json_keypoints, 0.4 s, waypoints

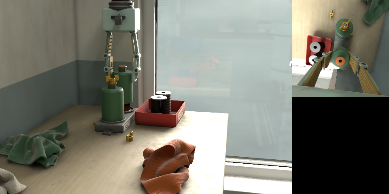R 435 775 167, -1 0 -100, 1 100 0, 76. Base. Camera -934 375 436, 95 22 -24, 22 -98 0
{"arm": {"points": [436.4, 775.4, 287.0, 434.9, 727.3, 167.0, 435.7, 823.3, 167.0]}, "base": [0.0, 0.0, 0.000]}

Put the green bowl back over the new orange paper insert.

{"arm": {"points": [435.9, 774.4, 256.7, 434.8, 731.5, 136.6, 435.5, 817.9, 136.8]}, "base": [0.0, -0.1, 0.000]}
